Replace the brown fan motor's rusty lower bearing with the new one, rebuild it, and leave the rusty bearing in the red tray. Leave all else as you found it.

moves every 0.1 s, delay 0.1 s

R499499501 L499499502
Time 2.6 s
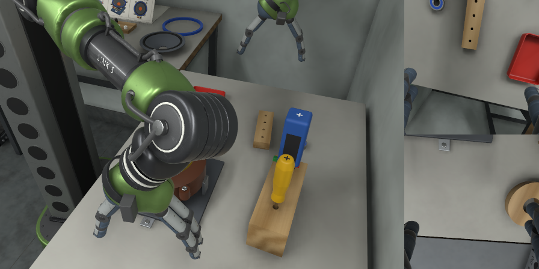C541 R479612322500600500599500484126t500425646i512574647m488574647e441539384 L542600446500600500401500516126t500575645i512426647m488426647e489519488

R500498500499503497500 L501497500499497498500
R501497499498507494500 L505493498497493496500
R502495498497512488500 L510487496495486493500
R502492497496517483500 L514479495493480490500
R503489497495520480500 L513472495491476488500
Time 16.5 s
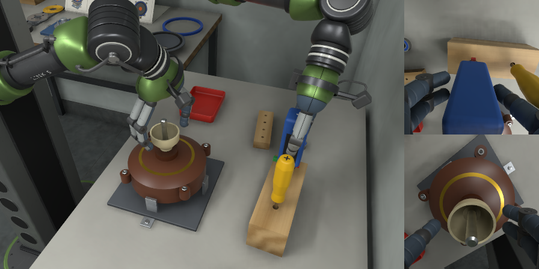C541 R481608379500600500424500435075t500453646i512545647m488545647e385578376 L542605369490599504461500408048t500532644i512467646m488467646e486541435

hold
hold
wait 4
L499499500
hold
hold
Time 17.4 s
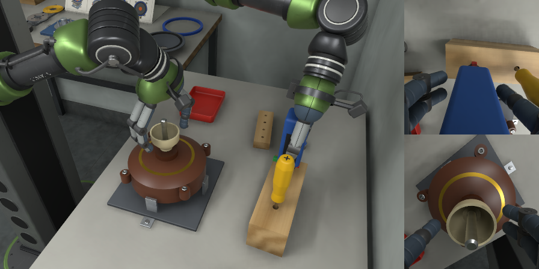C541 R481609379500600500424500435075t500453646i512545647m488545647e385578376 L542609369491599504461500408059t500539645i512463646m488463646e486541435

L498499501
hold
hold
hold
Rt500508500i500492500m500492500 L499499501t500492500i500508500m500508500
Rt500511500i500488500m500488500 Lt500488500i500512500m500512500
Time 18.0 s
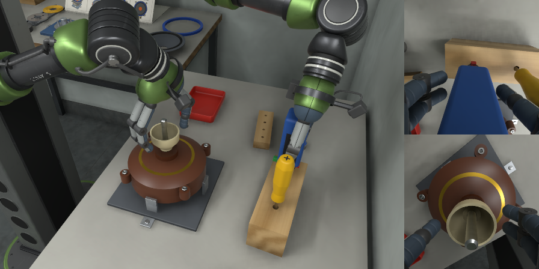C541 R481609379500600500424500435075t500453646i512545647m488545647e385578376 L542609369491599504461500408059t500539645i512463646m488463646e486541435

Rt500511500i500488500m500488500 Lt500488500i500512500m500512500
Rt500511500i500489500m500489500 Lt500495499i500503500m500503500
Rt500512498i500491499m500491499 Lt500482494i500513497m500513497
Rt500528491i500480495m500480495 Lt500467485i500525491m500525491
Rt500542481i500469489m500468489 Lt500458476i500535485m500535485
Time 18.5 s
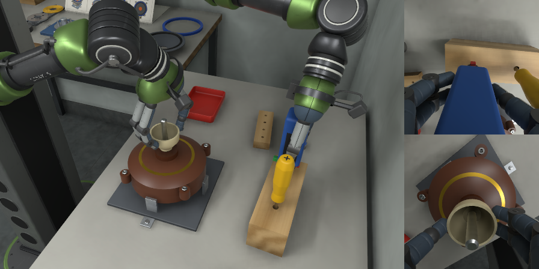C541 R481609379500600500424500435050t500465646i512532647m488533647e385578376 L542609369491599504461500408037t500527644i512473646m488473646e486541435

Rt500540482i500469489 Lt500461478
Rt500538484i500468489m500467489 Lt500460478i500536485m500536485
Rt500535486i500469490m500468490 Li500536484m500536484
Rt500533487i500471490m500470490
Rt500532488i500472491m500471491 L499498501499500500500
Rt500531489i500473492
Rm500472491
Rt500530489
Ri500474492
L499497501
R499498501
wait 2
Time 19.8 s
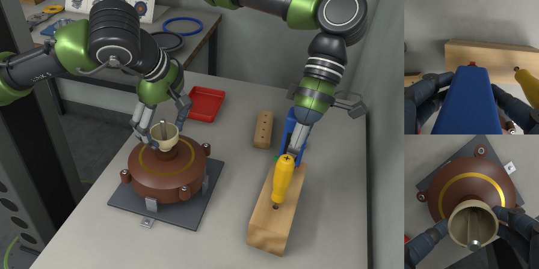C541 R481609379500600500424500435047t500468645i512532647m488532647e385578376 L542609369491599504461500408035t500525644i512473646m488473646e486541435

R499493501 L499488501
R499488501 L498479501
R499484501 L499464501
R498481501 L497456502
R498478501 L498447501
R499469501 L495447503
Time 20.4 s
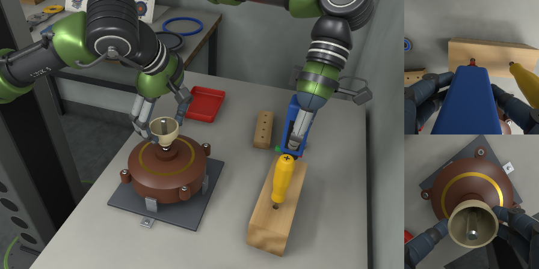C541 R481605379500600500424500435047t500468644i512532647m488532647e386578376 L542600369491600504461500408035t500525644i512473646m488473646e485542436

R499456500 L480458510500497500500
R498449498 L463473519500494500500t500461479
R495464487 L448486526500491500500
R492488474 L442491530500490501500
R489515461 L439494531500490501500
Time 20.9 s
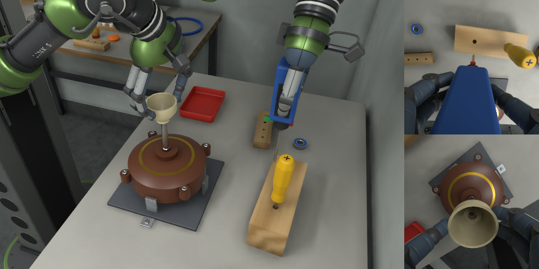C541 R481589378500600500424501435047t500468644i512532647m488532647e393578375 L533585373491600503466500406035t500525644i512473646m488473646e478552440

R487532453 L439495530501490501500
R487542450 L440496529501490501500
R487545449 L444498528501490501500
R487546450 L456505522500492501500
R486546450 L471512515
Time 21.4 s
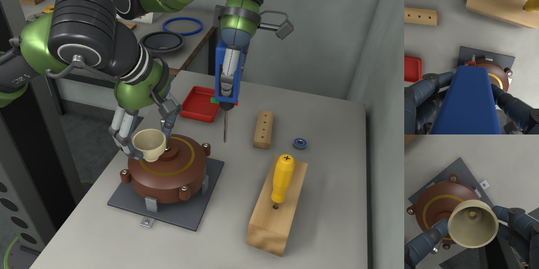C541 R476601359500600501424501435047t500468644i512532647m488532647e389578377 L509583385490600502479500402035t500525644i512473646m488473646e460567452

R486546450 L485512508500497500500
R487545449
R487545450
R488544453
R490541466
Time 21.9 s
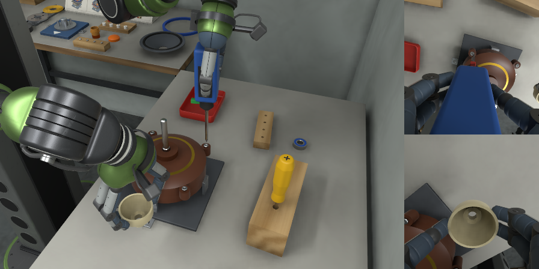C541 R471620338500600501424501435047t500468644i512532647m488532647e389578377 L502587389490600501484500401035t500525644i512473646m488473646e453571457

R494535480
R496523492
hold
R499503500
hold
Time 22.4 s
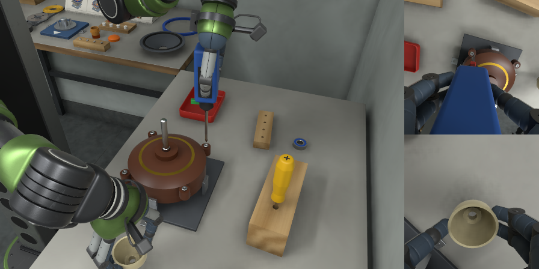C541 R469633329500600501424501435047t500468644i512532647m488532647e392578375 L502587389490600502484500401035t500525644i512473646m488473646e453571457

hold
hold
Lt500462480i500537483m500537483
hold
L499500501
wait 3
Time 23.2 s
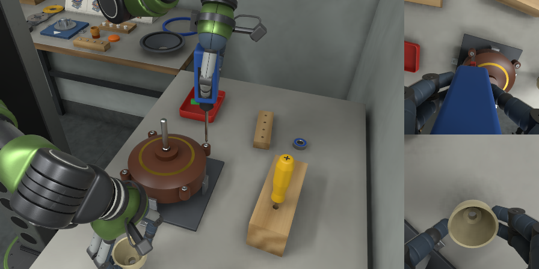C541 R469633329500600500424500435047t500468644i512532647m488532647e391578375 L502588389490600502484500401035t500525644i512473646m488473646e452571457

hold
R500503501 L499501501502500500500
R500507502499500501500 L499504500504500500500
R500510502498500502500
R500511502 L499502500
R500507501
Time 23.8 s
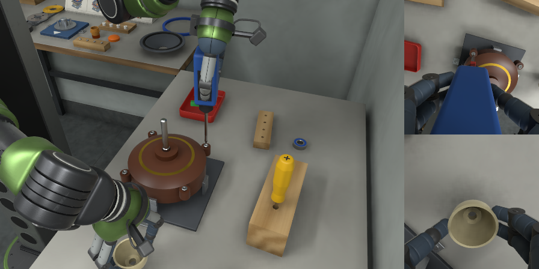C541 R469635329499600500424499435047t500468644i512532647m488532647e392578375 L502589389490599505484503401035t500525644i512473646m488473646e453571456

hold
Rt500530490i500473491 L499498501
hold
hold
L499500501
L499503501
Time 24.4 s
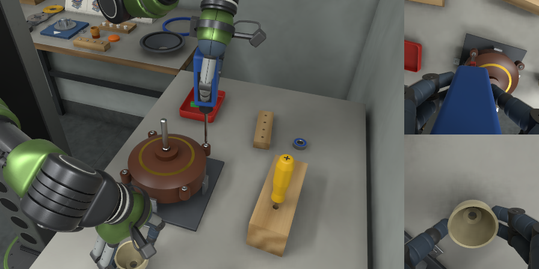C541 R469637329498600499424498435047t500468645i512532646m488532647e392578375 L502589389490599505484504401035t500525644i512473646m488473646e453571456

L499506501
L499508501
L499508501
L499509501
L499508502
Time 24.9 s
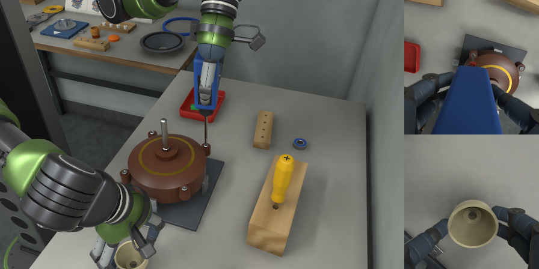C541 R469637329498600499424498435047t500468645i512532646m488532647e392578375 L502591388490599505484503401035t500525644i512473646m488473646e452571456

L499506502
L499506502501500501500
hold
L499505502
hold
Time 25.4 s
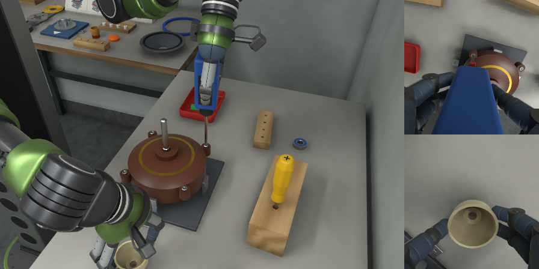C541 R469637329498600499424498435047t500468645i512532646m488532647e392578375 L502591388490599505484503401035t500525644i512473646m488473645e452571456

hold
hold
hold
hold
hold
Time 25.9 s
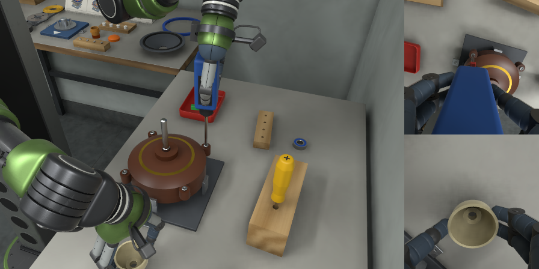C541 R469637329498600499424498435047t500468645i512532646m488532647e392578375 L502591388490599505484504401035t500525644i512473646m488474646e453571456

L498506502
hold
hold
L499505502
hold
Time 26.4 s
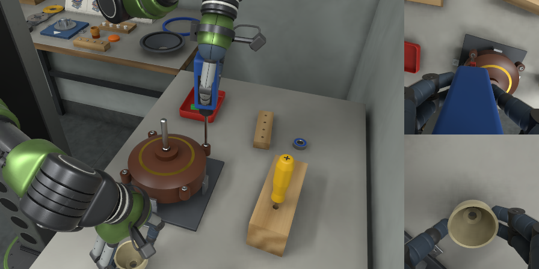C541 R469637329498600499424498435047t500468645i512532646m488532647e392578375 L502591388490599505484503401035t500525644i512473646m488473646e453571456

L499506502
hold
hold
L498506503
Lt500462481
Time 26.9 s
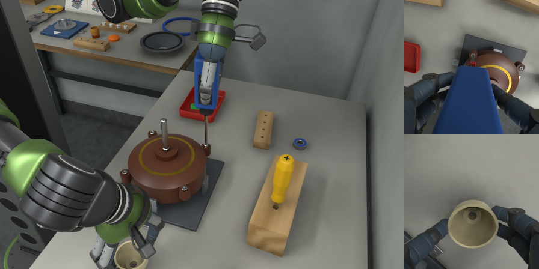C541 R469637329498600499424498435047t500468645i512532646m488532647e392578375 L502591388490599505484504401035t500525644i512473646m488473645e453571456

L498506502
L499506502
L499506502
hold
L499506502
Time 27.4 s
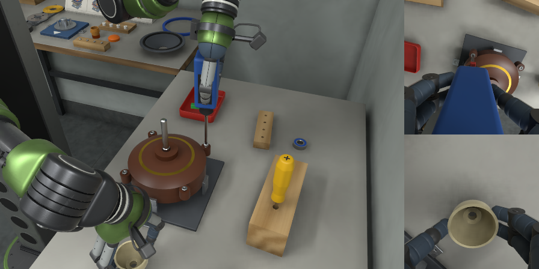C541 R469637329498600499424498435047t500468645i512532646m488532647e392578375 L502590388490599505484503401035t500525644i512473646m488474645e453571456

hold
L498506502
hold
hold
Rm500471490
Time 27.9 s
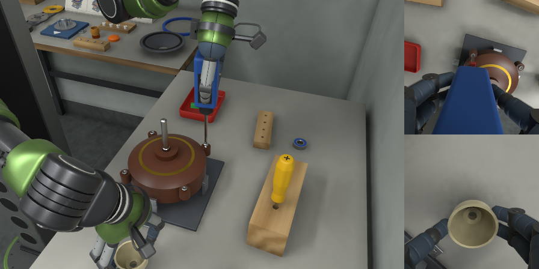C541 R469637329498600499424498435047t500468645i512532646m488532647e392578375 L502590388490599505484504401035t500525644i512473645m488474645e453571456

hold
hold
hold
Rt500526492i500477493m500475492 L499499503
Rt500511498i500490498m500489498 L499490502
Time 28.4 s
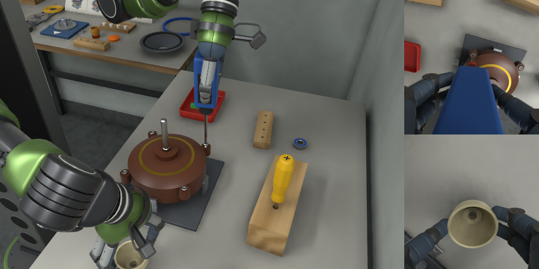C541 R469637329498600499424498435047t500467645i512531646m488532646e392578375 L502590388490599505484504401035t500525644i512474646m488474646e453571456

Rt500499500i500501500m500501500 L498479499
Rt500498500i500502500m500502500 L497469493
Rt500498500i500503500m500503500 L491475479
R499497501t500497500i500503500m500503500 L485488463
R499487501t500490500i500511500m500510500 L481500451
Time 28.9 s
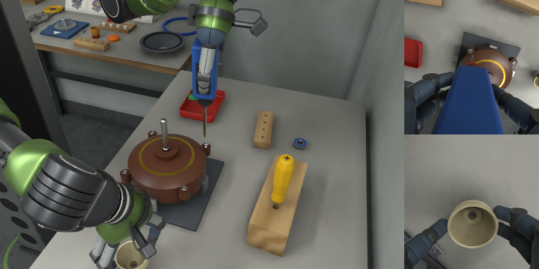C541 R469637329498600499424498435053t500464645i512534646m488535646e392578375 L500583384490599505484504401035t500526644i512474646m488474646e455569453

R500476500499499499500t500482500i500518500m500517500 L479505445
R506471500496495494500t500476501i500524500m500523500 L479506445
R513471499492491487500t500474501i500526500m500526500 L480507448
R519476499488487481500t500479501i500520501m500520501 L485511462
R522481498486485478500t500486499i500515499m500515499 L491515477
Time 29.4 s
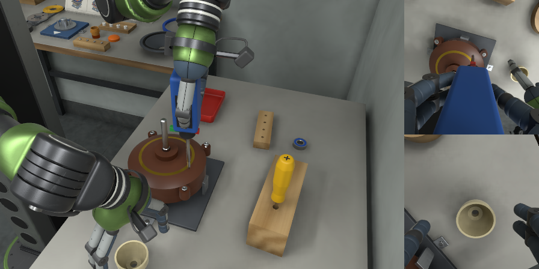C541 R472628328507600494428500430111t500435646i512563647m488563647e391578376 L493585362490599506484505401035t500526644i512474646m488474646e455565442

R524484497484484476500t500493499 L495513490
R525486497484484475500
R525486497484484475500i500501500
R525487497484484475500m500501500
R525487496484484475500
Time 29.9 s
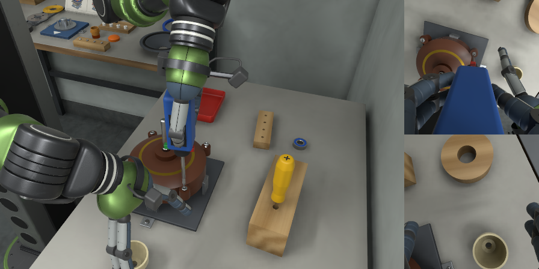C541 R482622327539590480445505417126t500425645i512574646m488573646e386578380 L491589358490599506484504401035t500526644i512474646m488474646e454564439

R524488496484484476500
R520490497487486479500
R516491498489489484500
R509494499493494490500
hold
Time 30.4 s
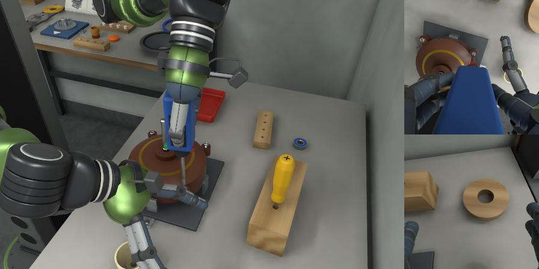C541 R493617325570567475466501406126t500425645i512574647m488574646e385578382 L491589358490599506484504401035t500526644i512474646m488474646e454564439

R501499501499499498500
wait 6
R499500502
hold
hold
L500499502499500500500
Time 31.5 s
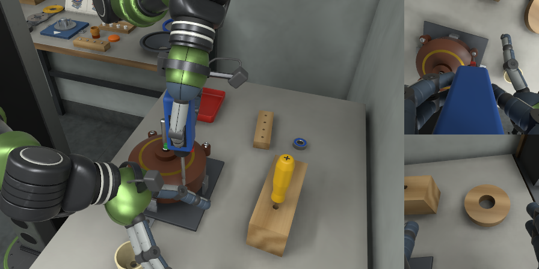C541 R493617324572564475467500405126t500425645i512574647m488574646e385578382 L491589358490599506484504401035t500526644i512474646m488474646e454564439

L500501502498500500500t500462482i500537482m500537482
L500505502
L499509502
L499511502
L499513502
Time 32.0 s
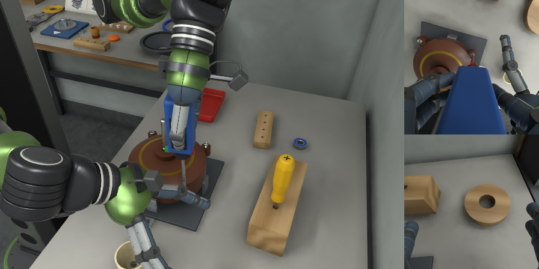C541 R493617325572564475467500405126t500425645i512574647m488574646e385578382 L491591358490599504484502401035t500526644i512474645m488474645e454565440

R500499501 L499513503500500500500
L500511503t500458476i500533487m500533487
L500509503
L500508503
L499508503
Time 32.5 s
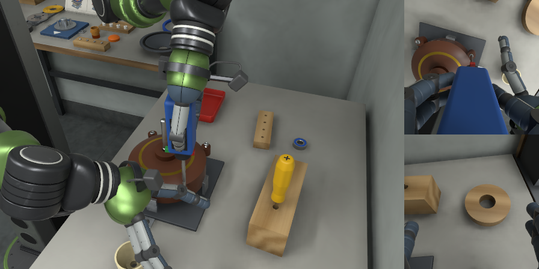C541 R493617325572564475467500405126t500425645i512574647m488574646e385578381 L491591358490599503484501401035t500526644i512474645m488474645e454565440

L498507503
hold
hold
L498507503
hold
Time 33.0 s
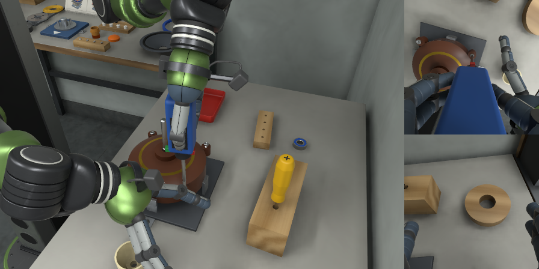C541 R493617325572564475467500405126t500425645i512574647m488574646e385578381 L491591358490599503484501401035t500525644i512474645m488474645e454565440

hold
hold
hold
L499507502
hold
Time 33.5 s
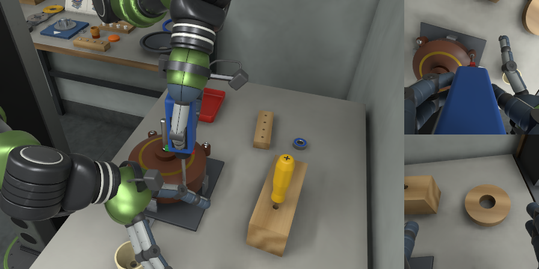C541 R493617325572564475467500405126t500425645i512574647m488574646e385578381 L491591358490599503484501401035t500525644i512474645m488474645e454565440

hold
hold
L498507503
hold
hold
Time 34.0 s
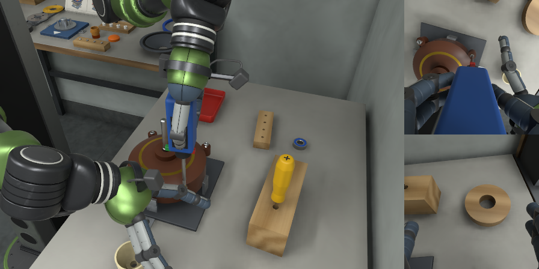C541 R493617325572564475467500405126t500425645i512574647m488574646e385578381 L492590358490599503484502401035t500525644i512474645m488474645e454565440

hold
hold
hold
L498507503
hold
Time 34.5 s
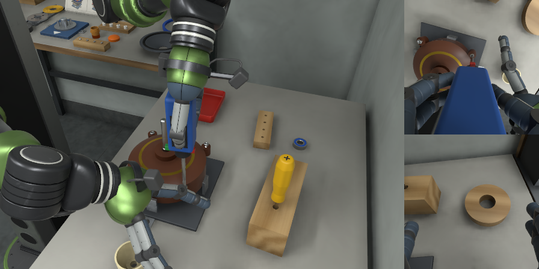C541 R493617325572564475467500405126t500425645i512574647m488574646e385578381 L491590358490599503484501401035t500525644i512474645m488474645e454565440

hold
hold
hold
hold
L499507502
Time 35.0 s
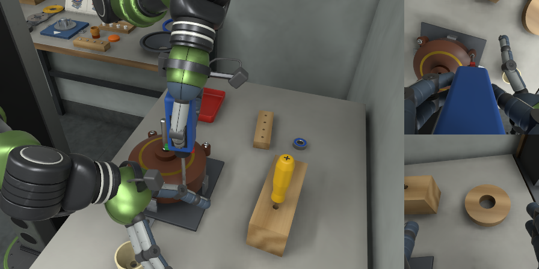C541 R493617325572564475467500405126t500425645i512574647m488574646e385578381 L491590358490599503484501401035t500525644i512474645m488474645e454565440

hold
hold
hold
L498497503
L497486503
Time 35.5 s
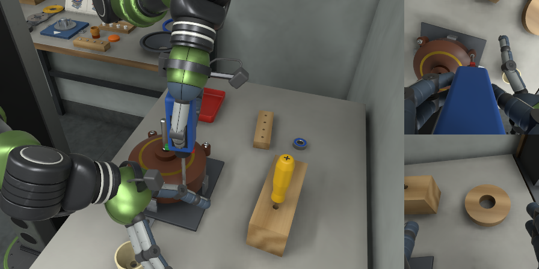C541 R493617325572564475467500405126t500425645i512574647m488574646e385578381 L491590358490599503484502401035t500525644i512473645m488474645e454565440

L489478505
L478473508t500460477i500536485m500536485
L459481516
L444493521
L436501524
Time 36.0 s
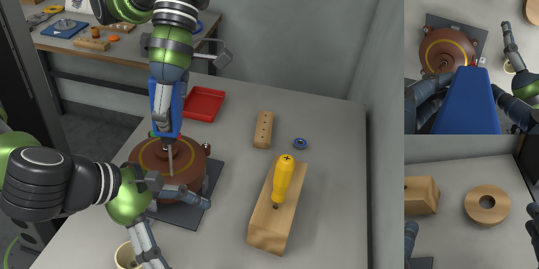C541 R494617324572564475467500405126t500425645i512574647m488574646e385578382 L483583361490599503484502401035t500525643i512473646m488473646e451566441

L436506524
L449512520
L465517514
L482515508
hold
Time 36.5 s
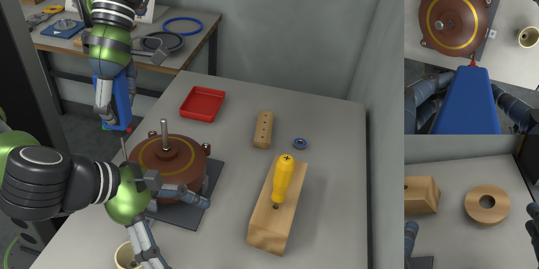C541 R493617325572564475467500405126t500425645i512574647m488574646e385578382 L462588368490599503484502401035t500525643i512473646m488473646e439573452

hold
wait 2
L499499501
L499501501501500500500
L498504500502500500500
L498507500
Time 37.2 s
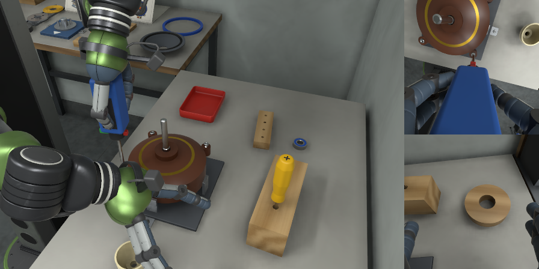C541 R493617325572564475467500405126t500425645i512574647m488574646e385578382 L461590369490599504484502401035t500525643i512473646m488473646e438574454

L499510500
L499512501
L499514502
L499512502
L499510502
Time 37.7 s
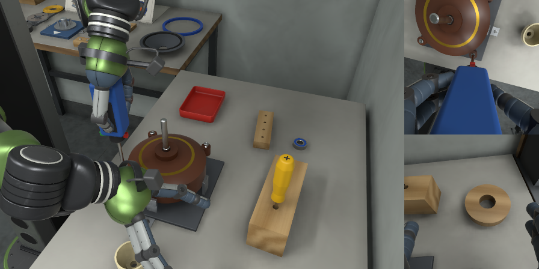C541 R493617325572564475467500405126t500425645i512574647m488574646e385578382 L461591368490599505484503401035t500524643i512473646m488473646e438573453

L499508502
L499507502
hold
L498506502
hold
